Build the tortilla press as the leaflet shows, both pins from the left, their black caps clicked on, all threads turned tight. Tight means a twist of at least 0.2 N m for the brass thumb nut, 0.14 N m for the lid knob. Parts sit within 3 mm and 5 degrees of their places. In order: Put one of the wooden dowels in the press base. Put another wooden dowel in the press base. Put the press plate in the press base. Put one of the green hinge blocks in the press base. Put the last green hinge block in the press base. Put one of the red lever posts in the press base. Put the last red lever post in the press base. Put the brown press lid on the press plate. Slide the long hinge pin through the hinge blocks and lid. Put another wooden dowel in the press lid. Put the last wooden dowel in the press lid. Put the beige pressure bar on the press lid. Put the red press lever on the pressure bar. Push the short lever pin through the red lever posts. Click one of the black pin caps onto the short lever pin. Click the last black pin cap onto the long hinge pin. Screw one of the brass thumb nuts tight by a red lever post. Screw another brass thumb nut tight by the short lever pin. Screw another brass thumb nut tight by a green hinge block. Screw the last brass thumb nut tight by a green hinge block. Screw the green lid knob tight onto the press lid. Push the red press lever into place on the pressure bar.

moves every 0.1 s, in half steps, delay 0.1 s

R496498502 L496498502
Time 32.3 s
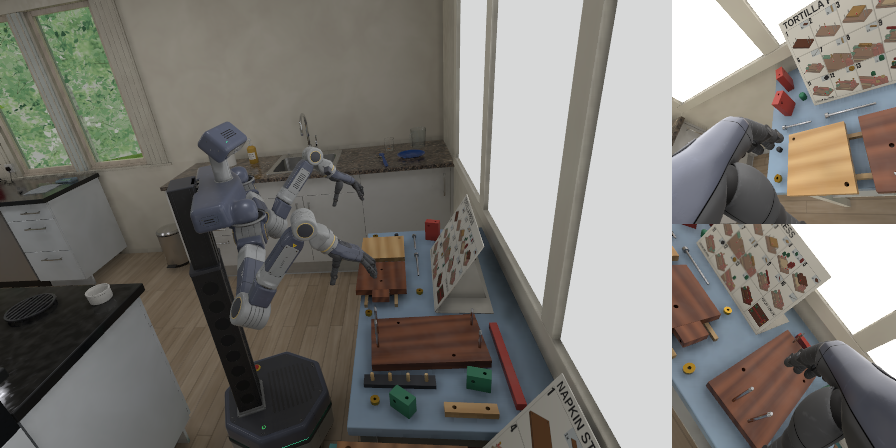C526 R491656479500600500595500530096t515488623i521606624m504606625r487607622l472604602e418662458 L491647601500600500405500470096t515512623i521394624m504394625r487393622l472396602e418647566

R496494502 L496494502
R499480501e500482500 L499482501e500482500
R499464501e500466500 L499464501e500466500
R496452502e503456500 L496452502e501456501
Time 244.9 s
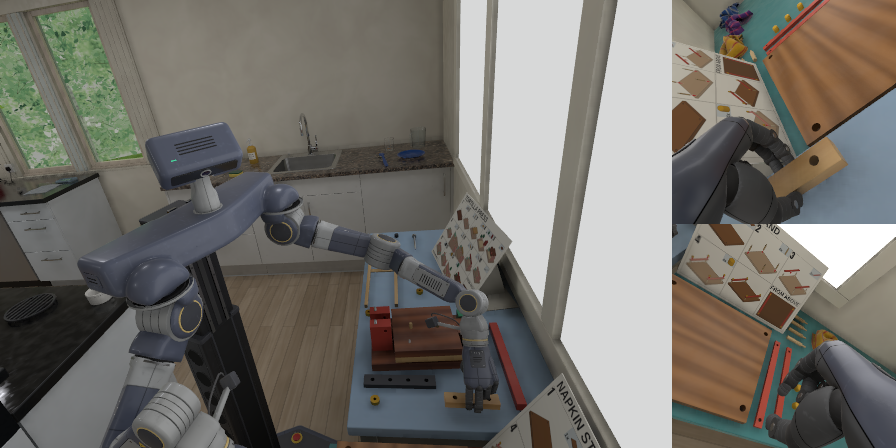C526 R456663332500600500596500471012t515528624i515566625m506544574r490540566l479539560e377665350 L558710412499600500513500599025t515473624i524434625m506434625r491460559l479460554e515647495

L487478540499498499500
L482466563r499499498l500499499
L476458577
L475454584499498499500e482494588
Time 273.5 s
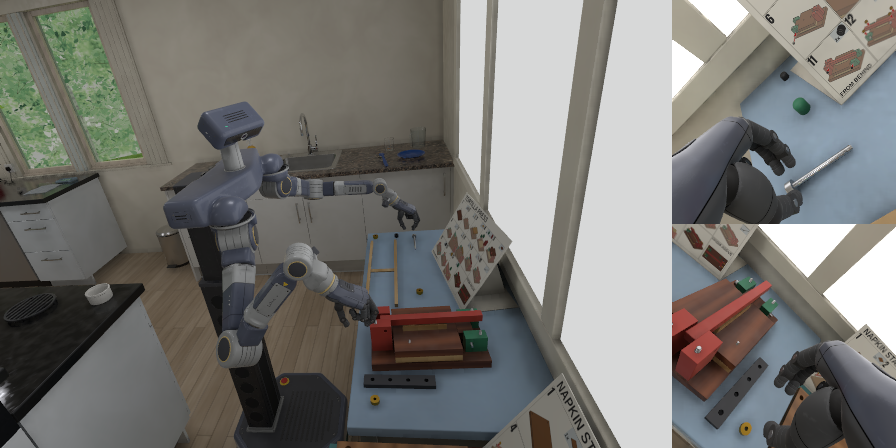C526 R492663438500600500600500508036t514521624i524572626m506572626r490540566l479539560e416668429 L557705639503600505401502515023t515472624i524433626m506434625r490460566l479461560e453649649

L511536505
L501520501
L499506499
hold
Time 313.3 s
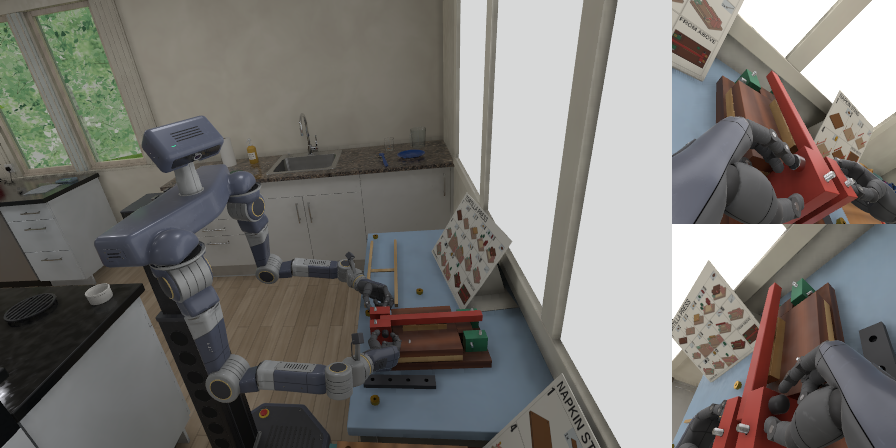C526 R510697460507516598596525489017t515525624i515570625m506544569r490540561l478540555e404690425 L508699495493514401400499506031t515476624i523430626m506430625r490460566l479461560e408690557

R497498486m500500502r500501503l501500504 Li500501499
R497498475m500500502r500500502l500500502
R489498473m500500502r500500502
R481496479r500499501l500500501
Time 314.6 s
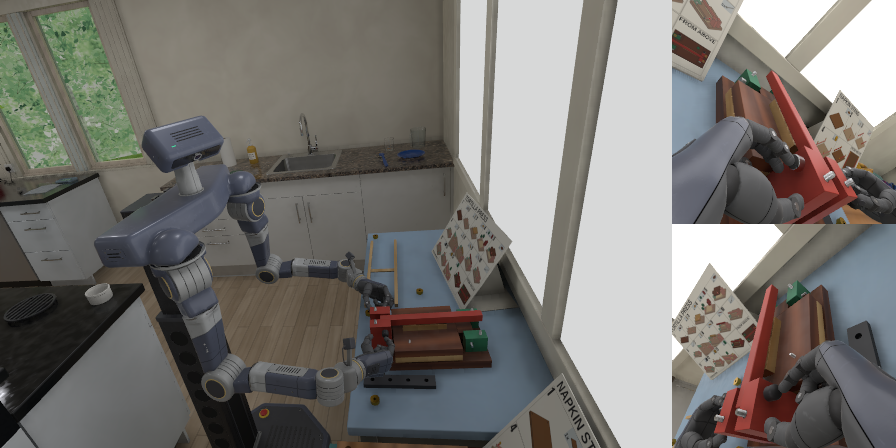C526 R505696455507516598596525489017t515525624i515570625m506543574r490541566l479539560e401690427 L508699495493514401400499507030t515476624i523430625m506430625r490460566l479461560e408690557

R496500507 L497498497
R495500509 L494500494
R493500513 L491500489
R492500517 L490498485
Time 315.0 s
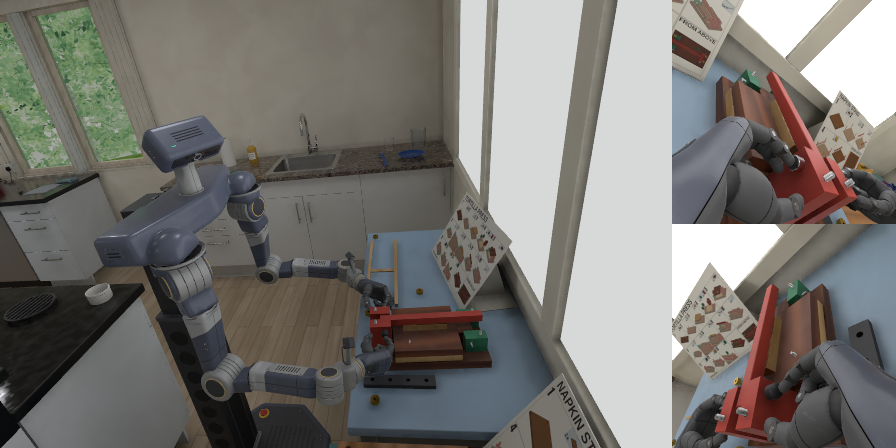C526 R505696456508517598596525488017t515525624i515570625m506543574r490541566l479539560e400691428 L508699494494514401400500506030t515476624i523431625m506430625r490460566l479461560e407691557

R492500517i499498500 L488498483
R492502517 Li501500501
Ri500497500 L490500485i501500501
Ri500497500
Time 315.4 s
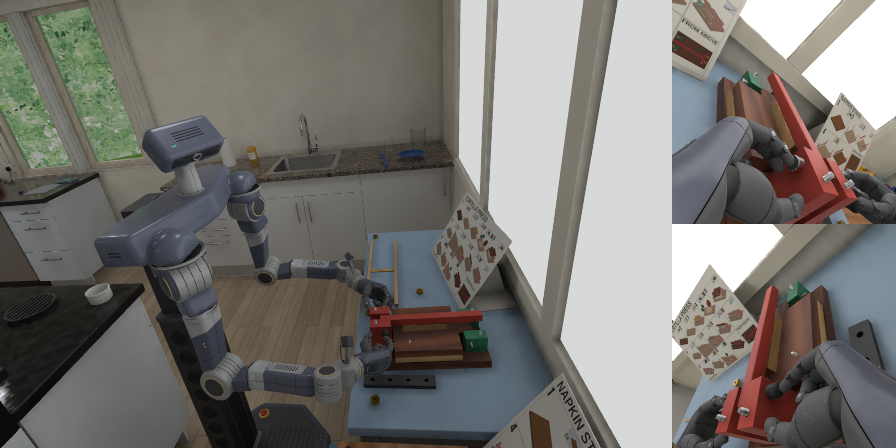C526 R505696456509517598596524487018t515525624i515571625m506543574r490541566l479539560e399691429 L507699494495513401400499505030t515476624i523431625m506430625r490460566l479461560e406691555

Ri500496500
R491502521 L488498478i501499501
R491502527i500496500 L485498472
R489502529 L484498471501506499500
Ri501496500
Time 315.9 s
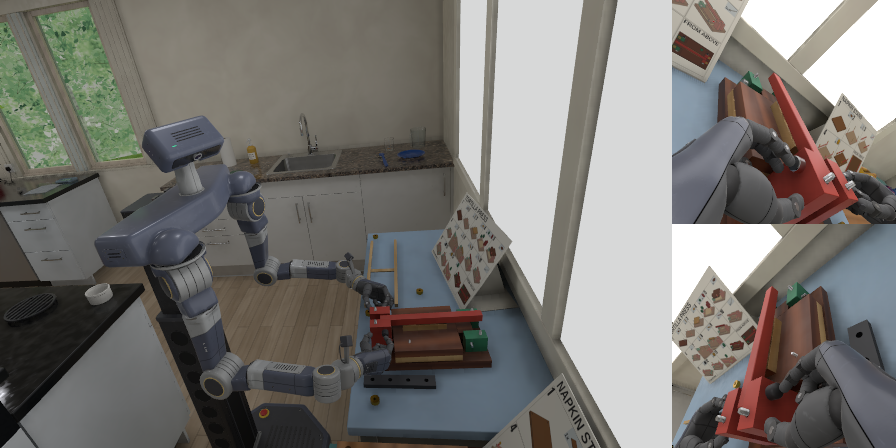C526 R505696456510517598596524486017t515525624i514571625m506543574r490541566l479539560e399691429 L508699494497513401400499503030t515476624i524432625m506430625r490460566l479461560e406691554

Ri501495500
Li500498502
R491504530 L484500471i500497502
R490504534i501494499 L484500465
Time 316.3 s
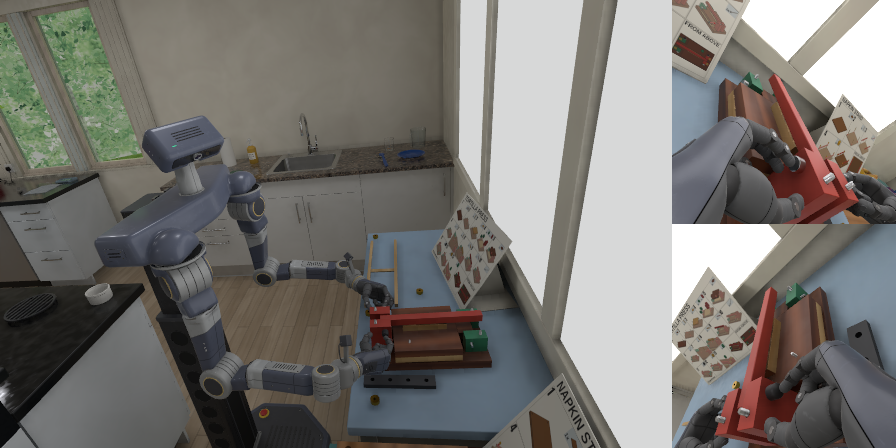C526 R505696456511517598596524485017t515525624i514571626m506543574r490541566l479539560e398691430 L508699494497514401400500503030t515476624i524432625m506430625r490460566l479461560e406691554

R488504541 L482502458
R486504547 L479504452i501496501
R483504553 L476504447i501494501
R483504553i502494500 L475502445
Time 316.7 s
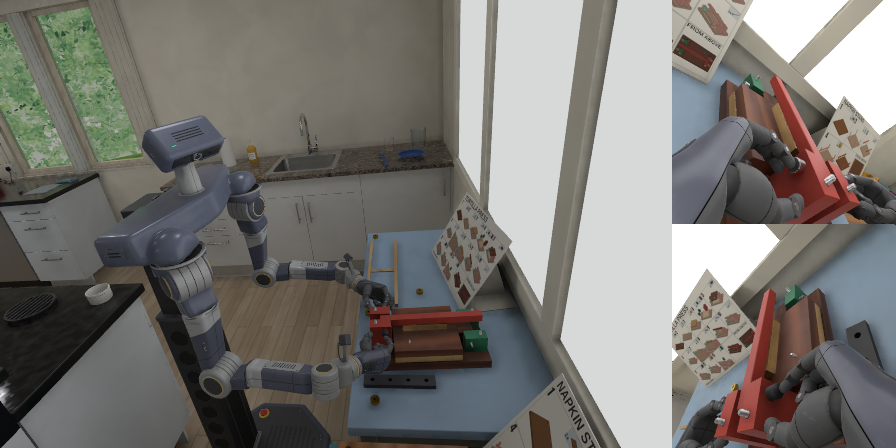C526 R505696457514517598596524483017t515525624i514571625m506543574r490541566l479539560e397691431 L508699494499513401400500501029t515476624i523434624m506430625r490460566l479461560e405691552

R483504553 Li501493502
Li502492503
Ri502492500
R486504553 Li502491504
Ri502491501
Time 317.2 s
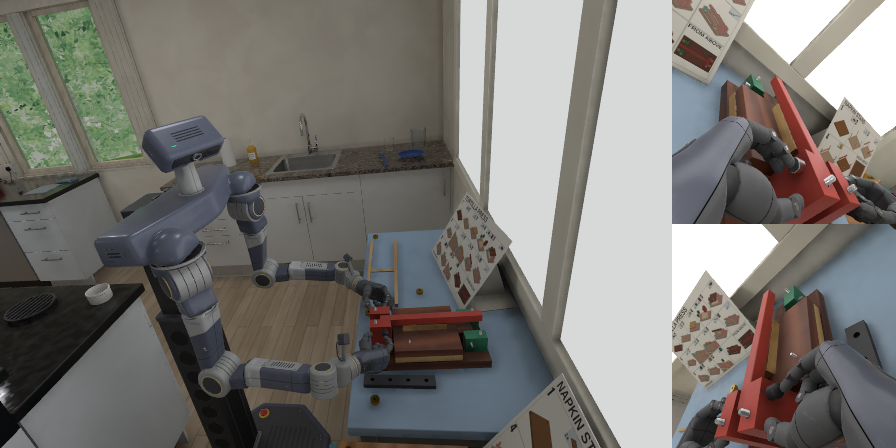C526 R505696457514518597595524482018t515525624i514571625m506543574r490541566l479539560e397691431 L508699494500513401400500500029t515476624i523434624m506430625r490460566l479461560e405691552

R486504550 L475502448i502490504
R490504540 L479500461i502489503
R494504527i503491499 L484500474i502488503e519494535
R498504514 L491500483
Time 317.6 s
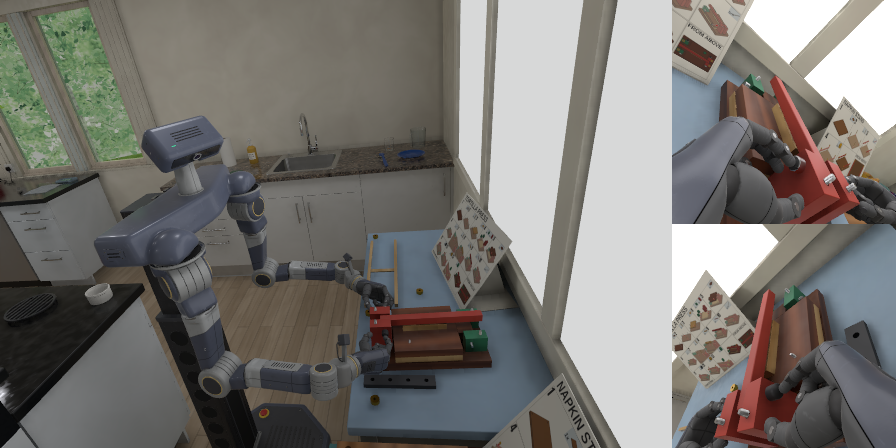C526 R505696456513517598596524483017t515525624i514569626m506543574r490541566l479539560e397691431 L508699494499513401400500501031t515476624i524430626m506430625r490460566l479461560e405691552

R500502506 L496500496
R499498499 L497500500i501493501
R497498494 L499498504i501495500
Ri500498499 L497498506i500500499
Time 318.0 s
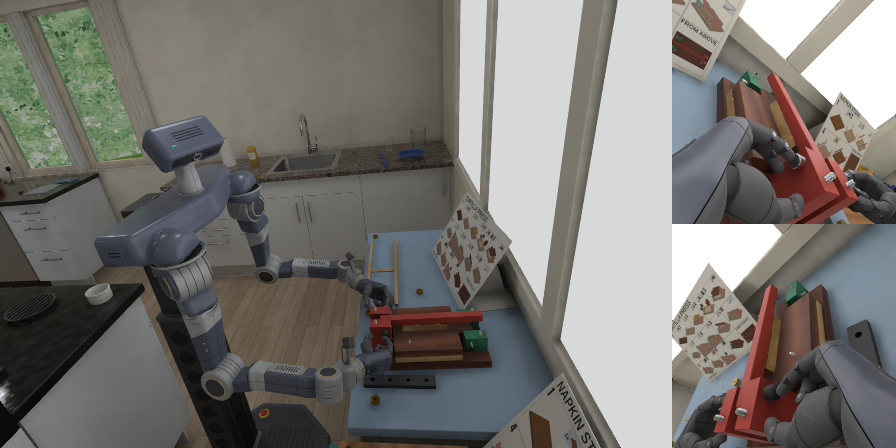C526 R505696456508517598596525488014t515525624i517563625m506543574r490541566l479539560e400691428 L508699495494514401400500506034t515476624i525423628m506430625r490460566l479461560e407690557

Ri498505500 Li499506498
Ri498507500 Li499507498
Li499506499
hold
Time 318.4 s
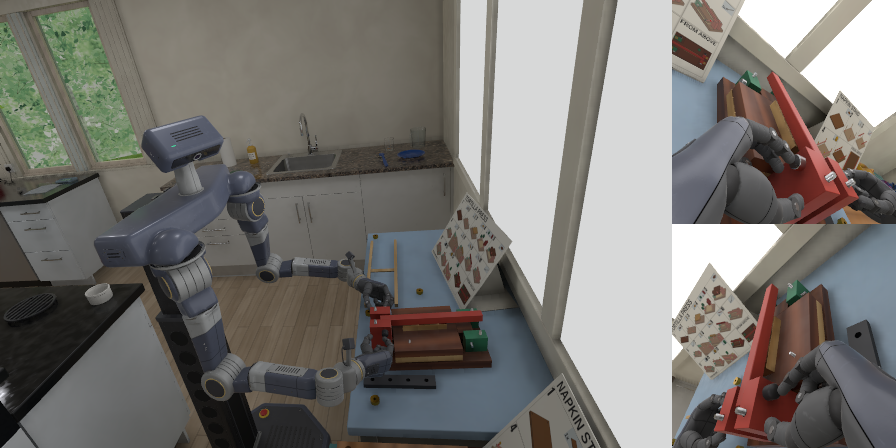C526 R505696455507516598596525489016t515525624i515568625m506543574r490541566l479539560e401690428 L508699495493514401400500507031t515476624i524429626m506430625r490460566l479461560e408690558

hold
R510502498e511496483
R523504499497500500500
R524504504
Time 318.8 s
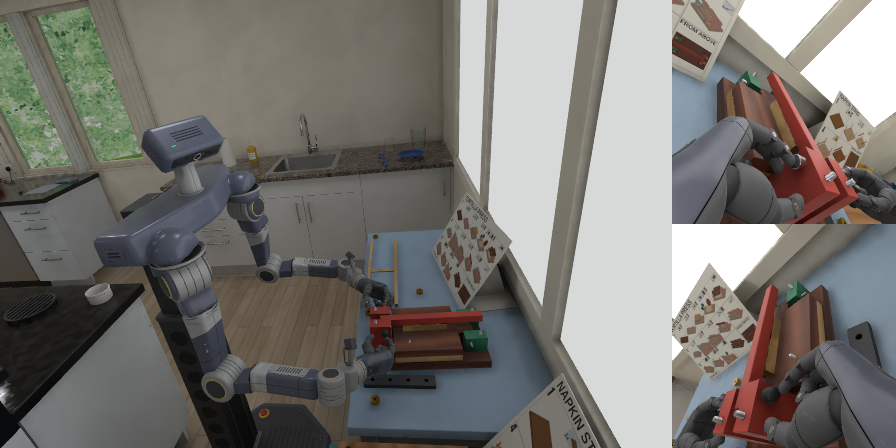C526 R507696455507517598596525489016t515525624i515569625m506543574r490541566l479539560e401690426 L508699495493514401400500507030t515476624i524431626m506430625r490460566l479461560e408690558

R519504512499500501500t500505500i500497500
R509502520t500506500
R502500524i500497500
Rt500505500i500496500
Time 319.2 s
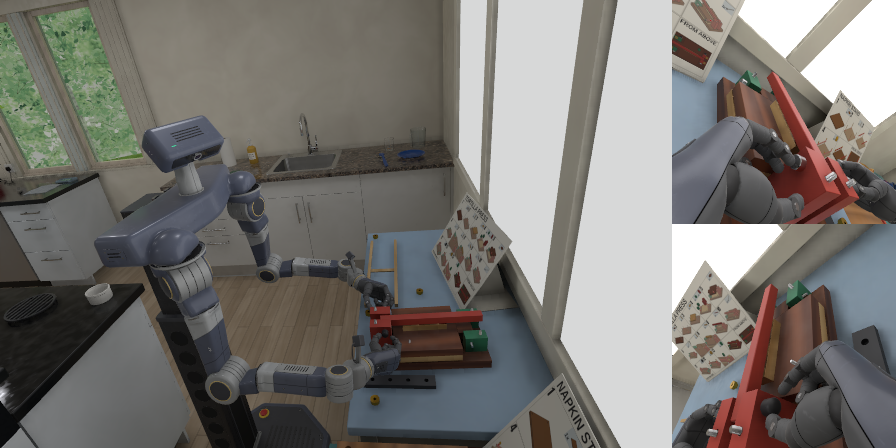C526 R510697458507518598596525489011t515529624i515567625m506543574r490541566l479539560e405689424 L508699495493514401400500507030t515476624i524431626m506430625r490460566l479461560e408690558

R499498504t500504500
Rt500504500i500496500
Rt500499500i500498500
Rt500505498i500496499r500500499l500500499
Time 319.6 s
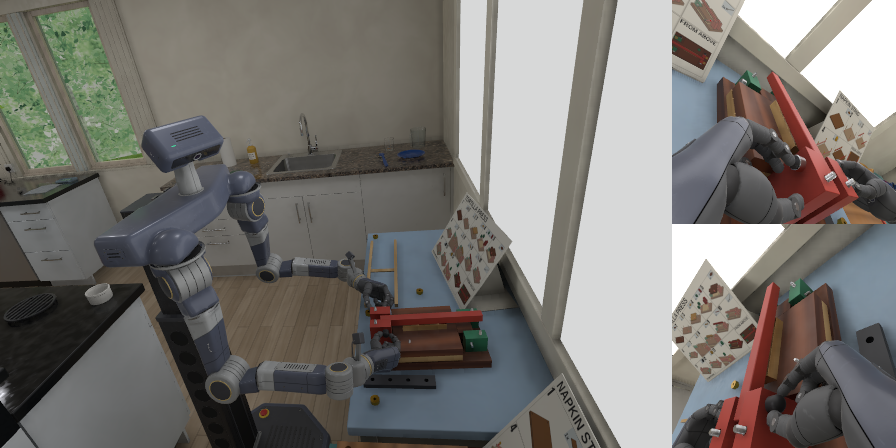C526 R511697459507518598596525489007t515532625i515564625m506543574r490541566l479539560e405689424 L508699495493514401400500507030t515476624i524431626m506430625r490460566l479461560e408690558

Rt501511496i501491497m500500497r500500497l500500497
R497498497t502515495i502487496l501500497
R497498494m500500497r500500497
R497498492m500500497r500500497l501501497
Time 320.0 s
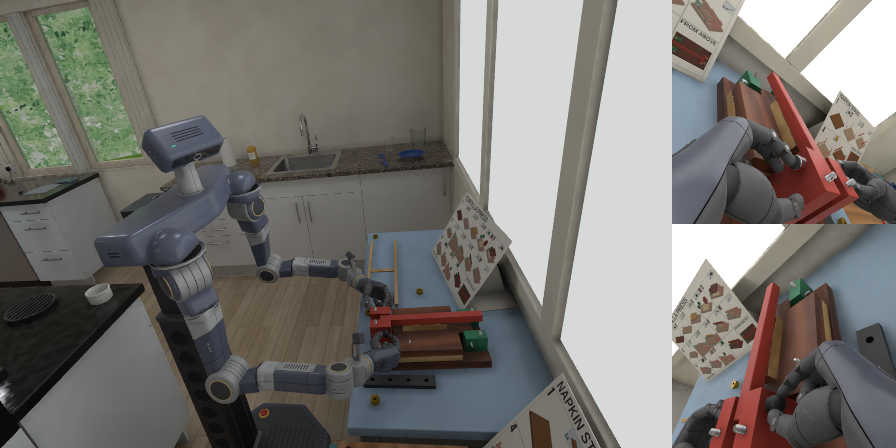C526 R510697459507518598596526489005t515533624i515563625m507543572r490541564l479539557e405689424 L508699495493514401400500507030t515476624i524431626m506430625r490460566l479461560e408690558

R498498490t501513496m500500497
Rm500500497r500500497
Rm500500497r500500497l500500498
hold
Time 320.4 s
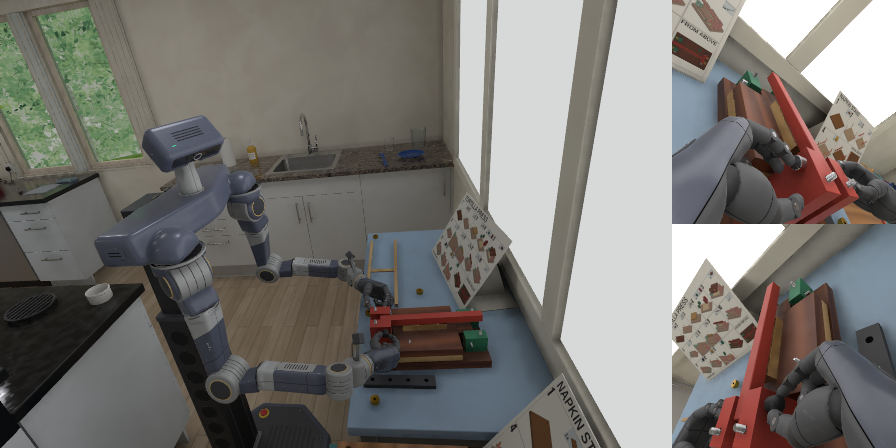C526 R510697459506518598596526489005t515533624i516562625m507544568r490541560l479540554e405689424 L508699496493514401400500507030t515476624i524431626m506430625r490460566l479461560e408690558

Rt501514496m500500497r500501497l500500498
L497498500
R501498499m500500497l500501498 L499494507
R502498504m500501498r499501499 L499492518
R500500506 L499490524
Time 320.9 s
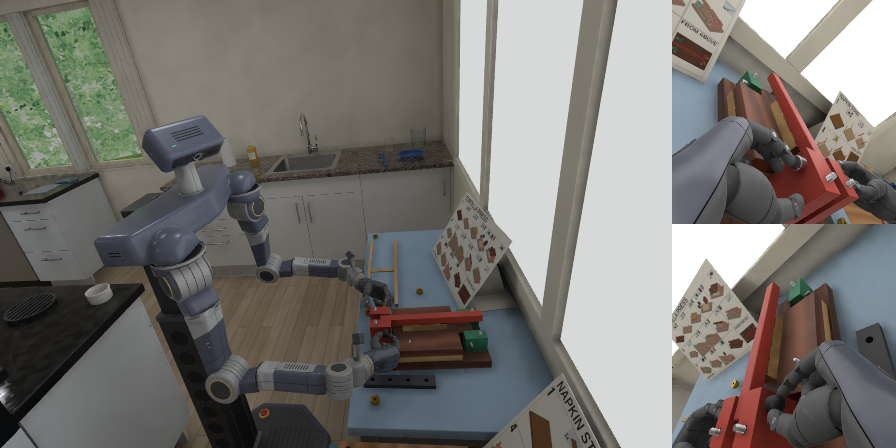C526 R511697459507518598596525489005t515533624i516563625m507544564r491541557l479541552e405689424 L508699497493514401400500507030t515476624i524431626m506430625r490460566l479461560e408690559

L499490524
L498490523
L499490521
L499492513
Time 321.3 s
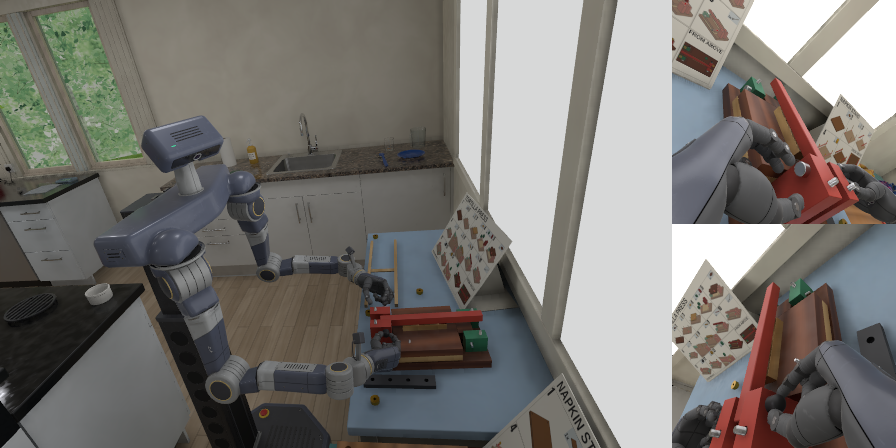C526 R511697459507518598596525489005t515534624i516563625m507544563r490542557l478541551e405689424 L508697502493514401400500507030t515476624i524431626m506430625r490460566l479461560e408690560

L499496504
hold
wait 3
L499500501
hold
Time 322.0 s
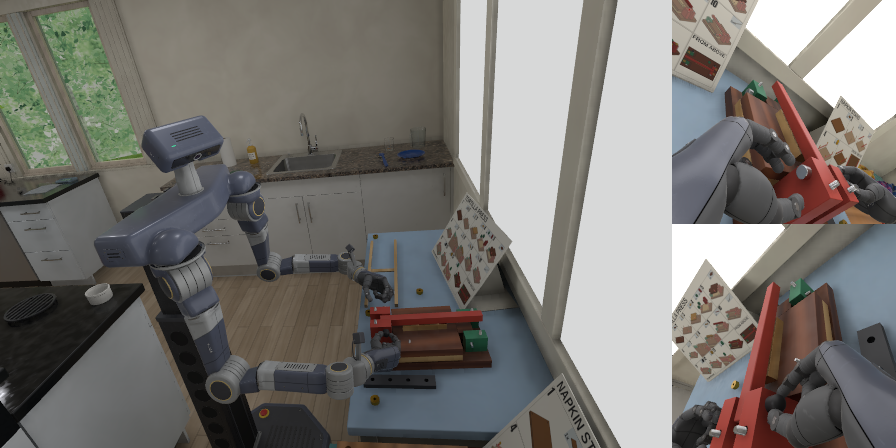C526 R511697459507518598596525489005t515534624i516563625m507544563r490542557l478541551e405689424 L508696503493514401400500507030t515476624i524431626m506430625r490460566l479461560e408690560

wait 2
R496498502
Rt501510497i501490497r500501499l500501500
Rt500503499i500497499l500501500
Rt500499500i500501500r500499500l500499500
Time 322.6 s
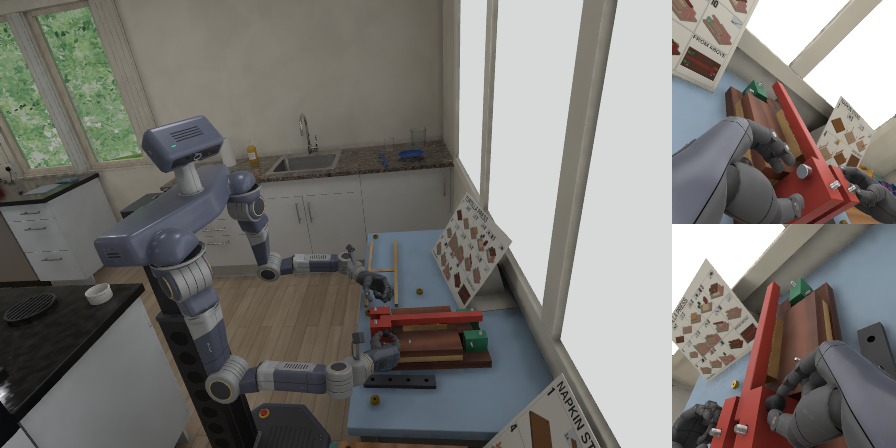C526 R511697460507518598596526489006t515533624i515563625m507544563r490543556l478542551e404689425 L508696503493514401400500507030t515476624i524431626m506430625r490460566l479461560e408690560

Rt500498500i500502500r500499501l500499500
Rt500497500i500503500
Rt500496500i500504500
Rt500493500i500505500m500499505r500499504l500500503
Ri500502500m500500506l501499503
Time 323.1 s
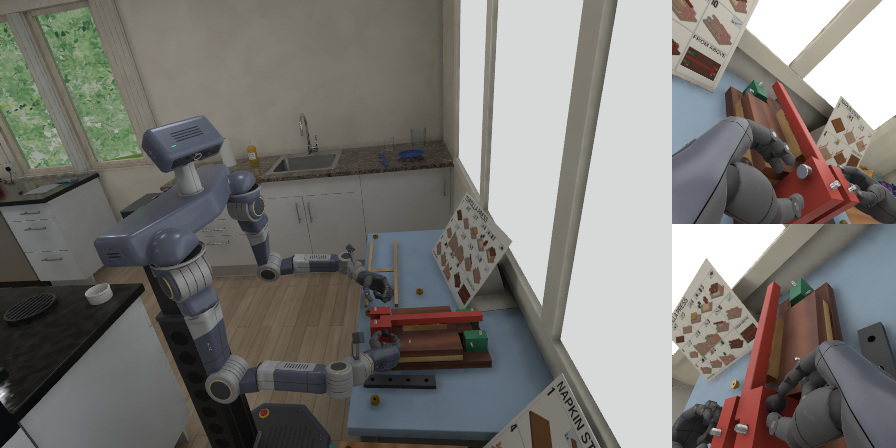C526 R511697460507518598596525489012t515529624i515567625m507544563r490542557l478541551e404689425 L508696503493514401400500507030t515476624i524431626m506430625r490460566l479461560e408690560

Ri500501500m500500506l501499506
Rm499500506r500500505l501500503
R497498497m499500502l500500503
R497494483m500500502r500500504l500500502
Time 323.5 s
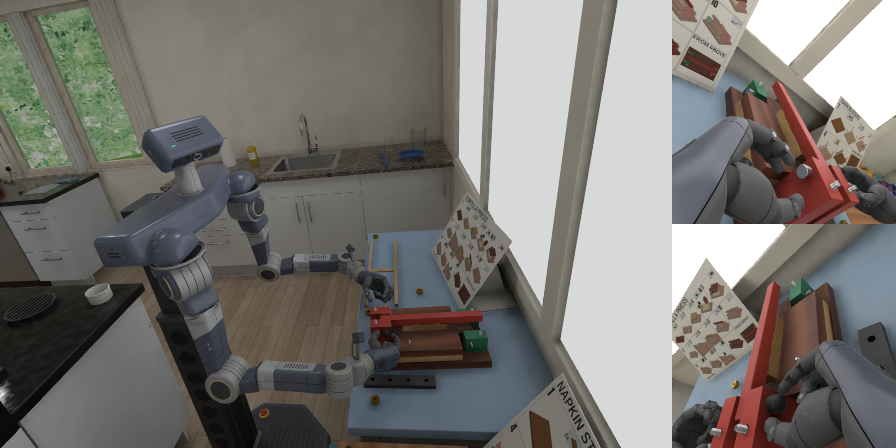C526 R510697459507518598596526489017t515524624i515569625m506544572r490540564l478540557e404689425 L508696503493514401400500507030t515476624i524431626m506430625r490460566l479461560e408690560

R496488469m500500502
R498486465m500500502l500500501
R496488469m500500502r500500501l501500501
R497494483
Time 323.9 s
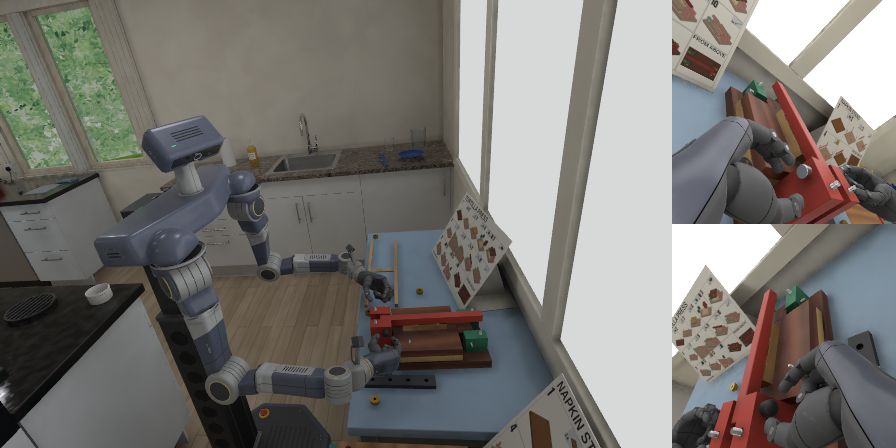C526 R510695453507518598596525489017t515524624i515569625m506544573r490540565l478540558e405689423 L508696503493514401400500507030t515476624i524431626m506430625r490460566l479461560e408690560

hold
R497498500l500499501
hold
R499496499t501498500i500501500 L499494501
R497480494497500500500 L496476507504500498500
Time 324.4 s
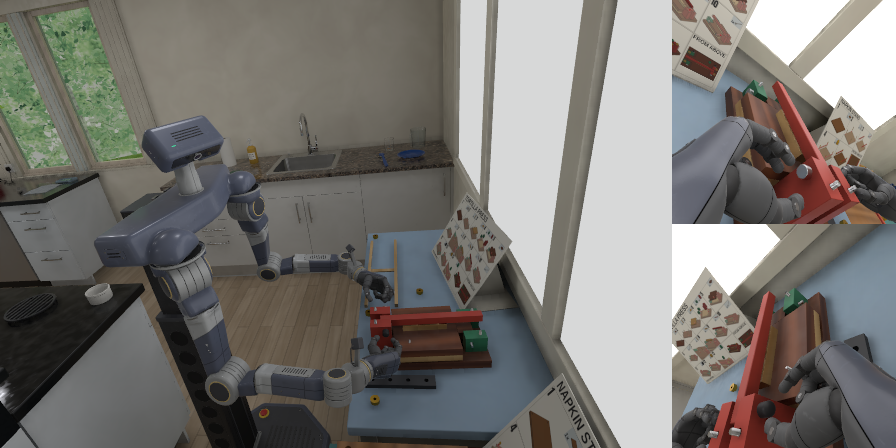C526 R510695452507518598596526489018t515524624i515570625m506544574r490540566l479539560e405689423 L508696503493514401400500507030t515476624i524431626m506430625r490460566l479461560e408690560

R494462486490502502500t500499500 L493456519511502497500e501494523
R486456462476504508500 L486448547528504494500e503486549
R479462435462506511500 L479450574546506492500
R475466421454508514500 L477452588555508492500
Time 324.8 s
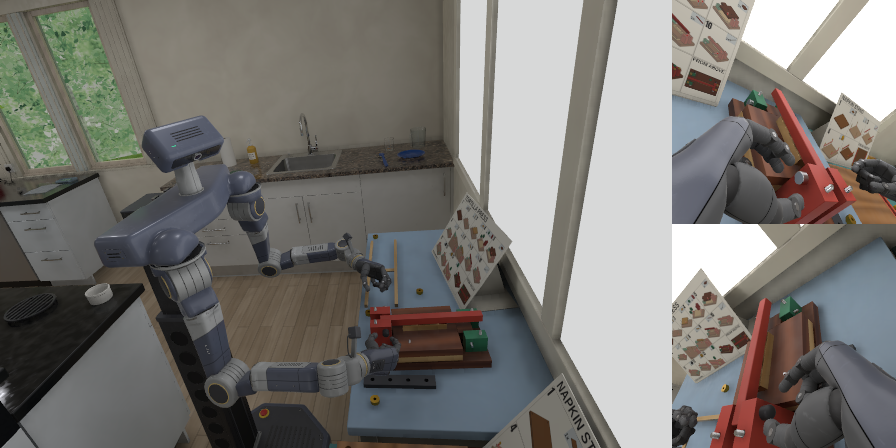C526 R508687444508535593594528481019t515523624i515570625m506544574r490540566l479539560e406688419 L506687513492534406400502509030t515476624i524431626m506430625r490460566l479461560e408687569

R475468419451508514500 L475452590556508490500
R475468419449508515500e521476446 L475452587556508490500e514446593
R475470419449508515500 L477452585556508490500e512438592
R475470421452506515500 L475454584556510490500e512432583
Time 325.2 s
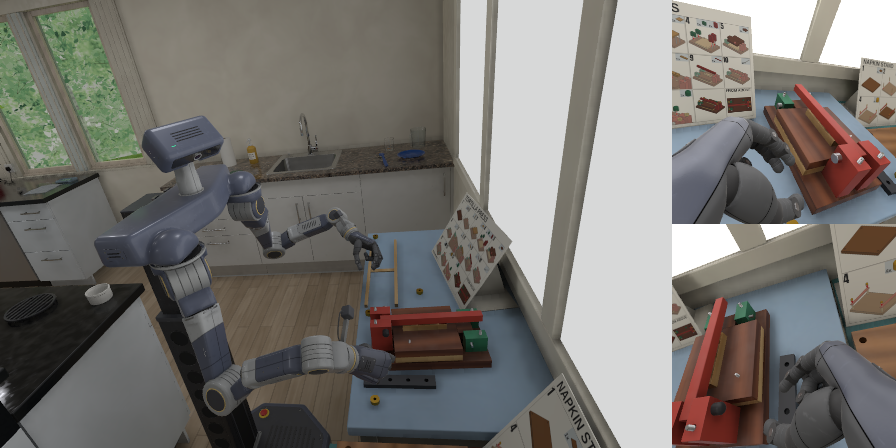C526 R503682427509564577590529466019t515523624i515570625m506544574r490540566l479539560e409685412 L502679531491567426401504516030t515476624i524431626m506430625r490460566l479461560e410679584

R477472426456506514500 L474454586555510492500e510430573
R482478441463504509500 L475454584556508490500e506430566
R486484459473502508500 L475456584556508490500e500430558
R492492479486502506500 L475460581555508492500e497432550
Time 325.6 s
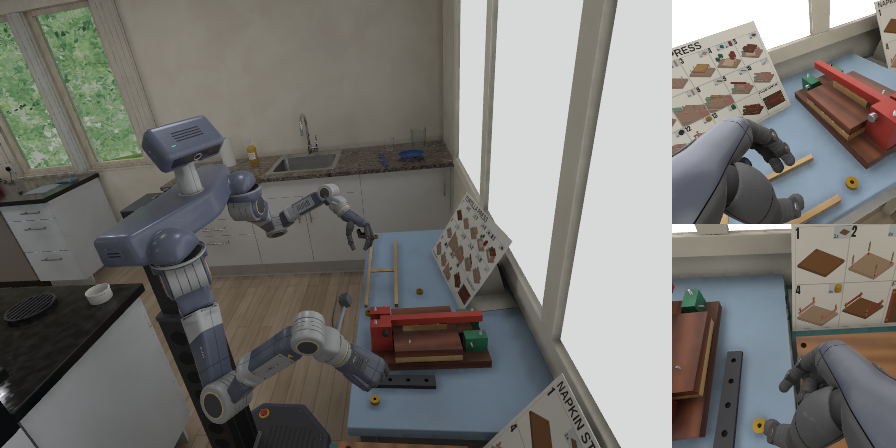C526 R498678411504585552585524454019t515523624i515570625m506544574r490540566l479539560e413678400 L497670554495594466403503524030t515476624i524431626m506430625r490460566l479461560e411661603

L476462577552508492500e491438541
L480468561542506493500e491450530
R499498501 L486476544530504495500e491466519
L492488523517502497500
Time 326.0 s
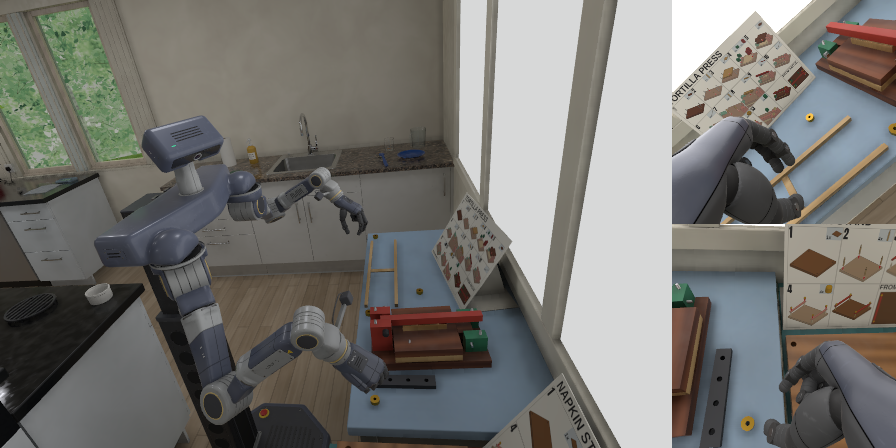C526 R498678410503586551585525453019t515523624i515570625m506544574r490540566l479539560e414677400 L493663569500600498404500529030t515476624i524431626m506430625r490460566l479461560e409650610

hold
hold
hold
L497500500
